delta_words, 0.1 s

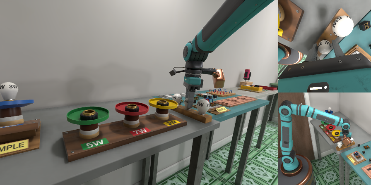R 234 168 607, 0 100 0, 14 0 99, 48. Camera 978, 1 21 98, 100 -5 0

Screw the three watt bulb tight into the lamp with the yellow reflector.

R right 0 close 13
